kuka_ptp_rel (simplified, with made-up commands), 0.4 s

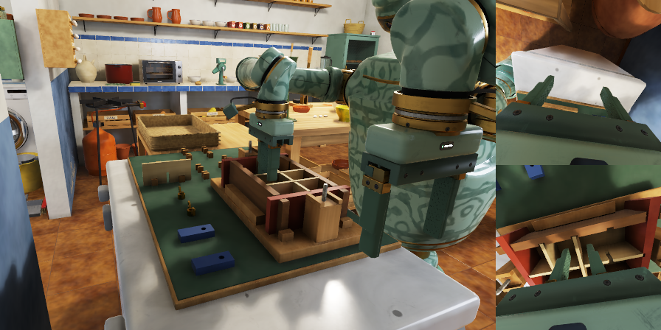R joints 108 9 -87 91 -123 115 40, 474 23 108, 0 0 -100, 9 -100 0, 32. L joints 114 71 -83 104 149 -135 1, 468 393 166, -1 0 -100, 100 9 -1, 88. Torso joints 234. Base. Camera 741 632 347, -32 -89 -32, -94 33 4

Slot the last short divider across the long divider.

R: PTP_REL {A1 7.89, A2 3.71, A3 0.37, A4 -4.16, A5 4.66, A6 4.72, A7 -9.59}
L: PTP_REL {A1 0.03, A2 -0.09, A3 -0.02, A4 -0.06, A5 0.02, A6 -0.03, A7 0.06}
